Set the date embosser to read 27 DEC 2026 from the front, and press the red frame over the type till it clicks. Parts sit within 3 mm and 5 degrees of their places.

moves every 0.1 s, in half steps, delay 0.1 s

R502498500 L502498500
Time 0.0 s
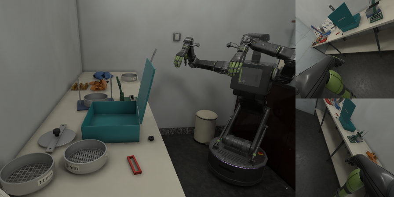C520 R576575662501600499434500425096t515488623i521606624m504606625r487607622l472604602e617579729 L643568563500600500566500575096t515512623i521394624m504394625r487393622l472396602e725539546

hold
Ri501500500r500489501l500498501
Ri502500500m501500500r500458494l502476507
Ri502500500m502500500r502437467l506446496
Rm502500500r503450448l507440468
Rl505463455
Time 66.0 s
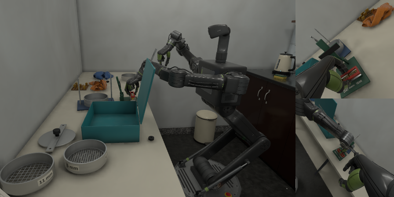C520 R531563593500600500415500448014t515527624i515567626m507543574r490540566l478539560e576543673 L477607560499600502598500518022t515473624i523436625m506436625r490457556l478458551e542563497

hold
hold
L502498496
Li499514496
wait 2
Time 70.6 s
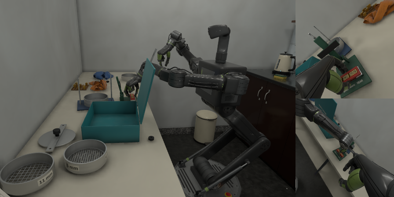C520 R531563593500600500415500448014t515527624i515567626m507543574r490540566l478539560e576543673 L476608558500600500598500520032t514477624i522431626m506430625r490457556l478458551e542563498

L535416507t501504500i501496500m500496500r500503504l501502506e506448499
L546412506t500499500r500503504e511430495
L550420506t500498500i501500500r500502504l500500503e512434498
L542442505r500500502l500500502e514446500
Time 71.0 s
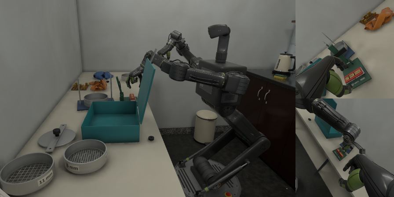C520 R531563593500600500415500448014t515527624i515567626m507543574r490540566l478539560e576543673 L483592560500600500598500520052t515487624i523421626m506420625r490460562l479461557e544552497

L526462503r500500502e512460504
L512480500e508476503
Lr500499502
L502498498
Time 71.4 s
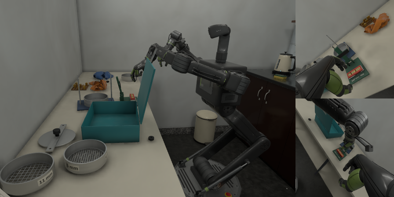C520 R531563593500600500415500448014t515527624i515567626m507543574r490540566l478539560e576543673 L489583561500600500598500520050t515486624i524421626m506420625r490461565l478460559e546543496

L502498498
hold
hold
hold
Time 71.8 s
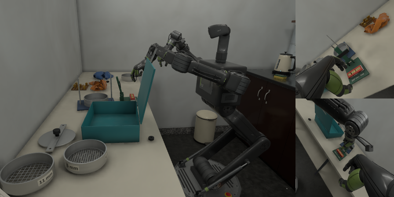C520 R531563593500600500415500448014t515527624i515567626m507543574r490540566l478539560e576543673 L489583561500600500598500520050t515486624i524421626m506420625r490460566l479460559e546543496

hold
hold
hold
hold
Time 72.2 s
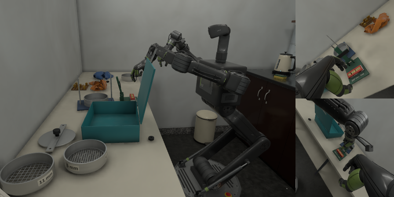C520 R531563593500600500415500448014t515527624i515567626m507543574r490540566l478539560e576543673 L489583561500600500598500520050t515486624i524421626m506420625r490460566l479460559e546543496

done
